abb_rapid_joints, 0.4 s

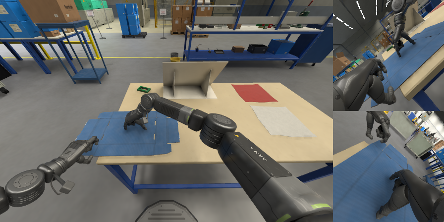R joints 77 -6 -80 53 92 -58 -41, 509 182 13, 1 2 -100, -1 100 2, 70, tips 15 -13 123, 15 101 125, 6 44 74, -10 40 66, -21 39 59. L joints 85 101 -121 133 -35 -23 107, 369 339 30, 45 -12 -88, -86 22 -47, 27, tips 16 -18 107, 16 -76 108, 6 -44 75, -10 -40 66, -22 -39 59. Torso joints 239. Base. Head 0 39. Camera 119 1 531, 72 0 -70, 0 -100 0
T_ROB_R: MoveAbsJ [77.5,-5.8,-79.7,52.7,92.3,-57.6,-40.7], vmax, fine, tool0;
T_ROB_R: g_MoveTo 69.9;
T_ROB_R: Set_thumb [15.0,-12.7,122.8];
T_ROB_R: Set_index [15.2,100.8,124.6];
T_ROB_R: Set_middle [5.9,43.6,74.2];
T_ROB_R: Set_ring [-9.9,40.1,66.4];
T_ROB_R: Set_little [-21.4,39.5,59.2];
T_ROB_L: MoveAbsJ [85.4,101.4,-121.4,133.4,-35.1,-22.6,107.4], vmax, fine, tool0;
T_ROB_L: g_MoveTo 27.3;
T_ROB_L: Set_thumb [15.7,-17.6,106.9];
T_ROB_L: Set_index [16.1,-76.1,107.9];
T_ROB_L: Set_middle [6.3,-43.6,74.7];
T_ROB_L: Set_ring [-10.1,-39.8,65.6];
T_ROB_L: Set_little [-21.5,-38.6,59.1];
Set_torso [239.1];
Set_base [0.0,0.0,0.0];
Set_head [0.0,39.1];

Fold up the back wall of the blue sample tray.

T_ROB_R: MoveAbsJ [76.7,-6.3,-80.4,51.4,92.0,-57.7,-41.5], vmax, fine, tool0;
T_ROB_R: g_MoveTo 54.9;
T_ROB_R: Set_thumb [15.6,0.0,126.7];
T_ROB_R: Set_index [17.6,91.6,127.1];
T_ROB_R: Set_middle [5.8,43.7,74.2];
T_ROB_R: Set_ring [-9.9,40.1,66.6];
T_ROB_R: Set_little [-21.2,39.5,59.1];
T_ROB_L: MoveAbsJ [85.6,101.0,-121.6,133.1,-35.3,-22.8,107.7], vmax, fine, tool0;
T_ROB_L: g_MoveTo 26.5;
T_ROB_L: Set_thumb [16.2,-17.3,106.4];
T_ROB_L: Set_index [16.1,-75.9,107.3];
T_ROB_L: Set_middle [6.3,-43.6,74.6];
T_ROB_L: Set_ring [-10.3,-40.0,65.8];
T_ROB_L: Set_little [-21.1,-39.1,59.0];
Set_base [-0.1,0.1,0.0];
